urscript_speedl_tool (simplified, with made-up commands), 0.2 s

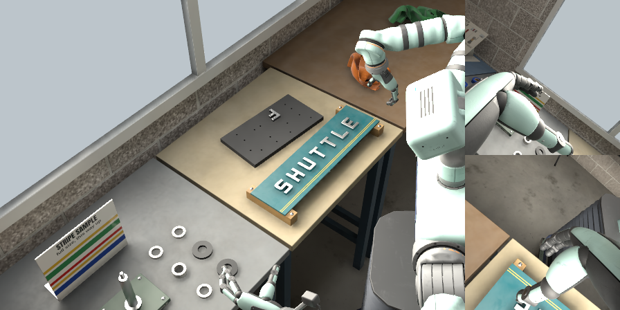R 380 1111 1315, -14 91 39, 72 37 -59, 67, tips 12 -1 104, 18 79 105, 3 79 105. L -28 921 579, -4 16 99, 100 4 4, 81, tips 13 10 103, 18 -89 104, 3 -89 105. Base. Camera 1292, -5 72 70, 100 7 0

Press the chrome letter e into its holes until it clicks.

right: speedl(in_tool([0.006, -0.008, -0.013, 0.04, 0.02, 0.02]), a=5)
right: rq_move(43)
right: set_thumb([0.000, 0.000, 0.000])
right: set_index([0.000, 0.000, 0.000])
right: set_middle([0.000, 0.000, 0.000])
left: speedl(in_tool([-0.002, -0.002, 0.000, 0.00, 0.00, 0.00]), a=5)
left: rq_move(0)
left: set_thumb([0.000, 0.000, 0.000])
left: set_index([0.000, 0.000, 0.000])
left: set_middle([0.000, 0.000, 0.000])
set_base([0.000, 0.000, 0.00])
